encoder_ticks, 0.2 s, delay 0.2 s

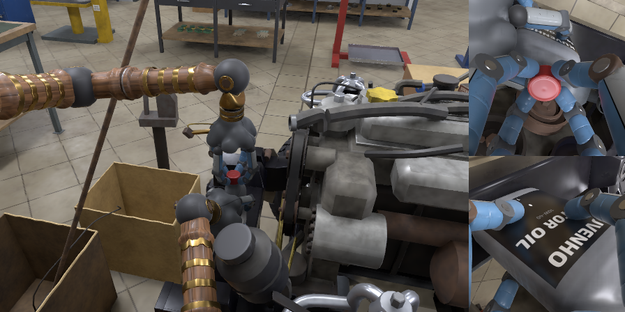R joints 7 28 -68 95 1 -65 74, 664 255 89, 60 41 -68, 79 -23 56, 71, tips 0 -47 178, 44 -5 177, -5 44 177, -44 5 177. L joints 53 70 -83 106 -109 101 163, 667 266 231, 0 0 -100, -39 92 0, 31, tips 0 21 179, 25 -1 179, 0 -30 179, -26 -1 178. Torso joints 337. Camera 264 -402 839, 43 70 -57, 85 -52 0
2122,2369,1275,3134,2065,1307,2888,71,0,-47,178,44,-5,177,-5,44,177,-44,5,177,2646,2841,1099,3249,813,3200,3899,31,0,21,179,25,-1,179,0,-30,179,-26,-1,178,337

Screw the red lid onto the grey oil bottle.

2124,2369,1275,3137,2064,1306,2888,56,-2,-17,165,14,21,161,20,9,158,-10,-21,159,2648,2836,1092,3246,806,3193,3895,17,2,-5,163,-17,-4,149,1,14,150,11,-2,153,338
